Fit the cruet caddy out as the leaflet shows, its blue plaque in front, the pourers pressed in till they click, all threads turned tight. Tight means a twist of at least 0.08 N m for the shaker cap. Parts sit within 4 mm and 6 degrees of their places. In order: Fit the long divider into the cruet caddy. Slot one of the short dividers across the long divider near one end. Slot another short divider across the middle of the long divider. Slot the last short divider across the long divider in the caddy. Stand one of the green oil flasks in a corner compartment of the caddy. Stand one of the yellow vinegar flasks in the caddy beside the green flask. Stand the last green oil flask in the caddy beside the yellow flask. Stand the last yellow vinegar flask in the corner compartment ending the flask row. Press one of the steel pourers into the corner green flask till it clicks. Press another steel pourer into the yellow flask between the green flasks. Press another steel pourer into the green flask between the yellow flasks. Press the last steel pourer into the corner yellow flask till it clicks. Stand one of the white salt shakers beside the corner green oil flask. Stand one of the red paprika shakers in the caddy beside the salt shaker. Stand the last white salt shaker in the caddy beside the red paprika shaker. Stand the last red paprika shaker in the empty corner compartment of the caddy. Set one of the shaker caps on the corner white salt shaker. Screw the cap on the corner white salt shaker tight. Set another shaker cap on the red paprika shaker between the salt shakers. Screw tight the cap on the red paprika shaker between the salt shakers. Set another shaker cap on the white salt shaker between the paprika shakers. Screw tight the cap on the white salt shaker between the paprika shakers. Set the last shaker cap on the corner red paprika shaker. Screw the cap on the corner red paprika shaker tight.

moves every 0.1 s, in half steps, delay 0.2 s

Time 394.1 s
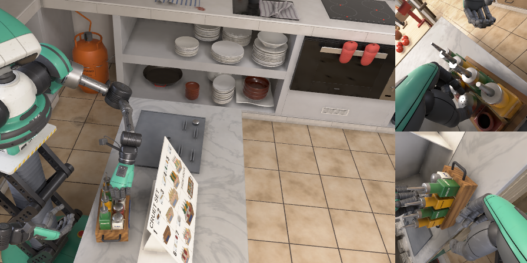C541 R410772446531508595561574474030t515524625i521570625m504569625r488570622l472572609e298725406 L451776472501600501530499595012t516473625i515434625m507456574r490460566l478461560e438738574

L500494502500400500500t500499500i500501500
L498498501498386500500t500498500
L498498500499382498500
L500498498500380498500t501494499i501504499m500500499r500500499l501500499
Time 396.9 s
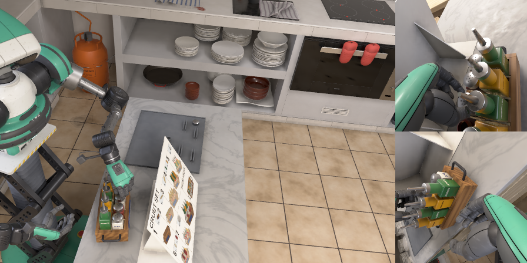C541 R410772446531508595562574474030t515524625i521570625m504569625r488570622l472572609e298725406 L451777472500600501443499582010t515471624i515434625m507456574r490460566l479461560e434744576

L502508500500616502500t499504500i500498500
L502498500498586501500
L502488500498542501500t498504501
L502484500500482500500i499498501
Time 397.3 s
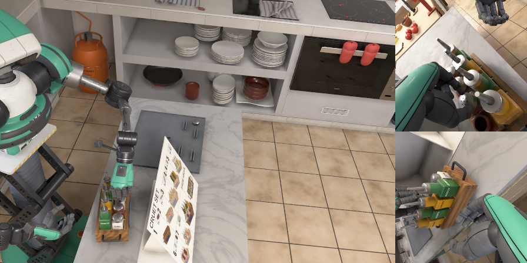C541 R410772446531508595561574474030t515524625i521570625m504569625r488570622l472572609e298725406 L451777472501600501519499598011t516472624i515435625m507456574r490460566l479461560e437738575

L500488500500428500500t500500501
L498496501500394500500t501498500i500501500
L498498501498386500500i500501499
L499498498499384498500t500496499i500503499
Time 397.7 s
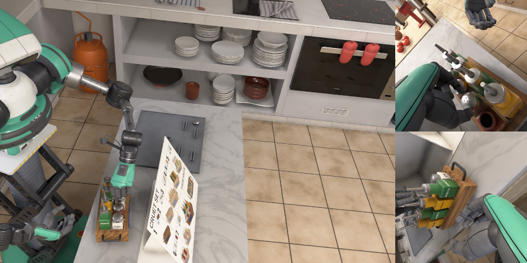C541 R410772446531508595561574474030t515524625i521570625m504569625r488570622l472572609e298725406 L452775472500600501516499599017t514476625i515432626m507456574r490460566l479461560e438738576

L500498498500380498500i500502500
L501504496499402498500t500498500
L500514498499446498500
L500520500500508498500
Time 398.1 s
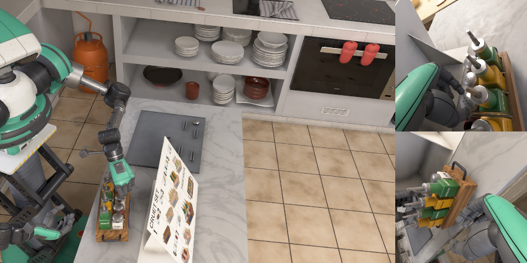C541 R410772446531508595561574474030t515524625i521570625m504569625r488570622l472572609e298725406 L452775473499600501441499580012t515472624i515434625m507456574r490460566l479461560e435742576

L500514502502568500500
L501510504502606500500
L501510504502618500500
L501508502500616500500e519462505
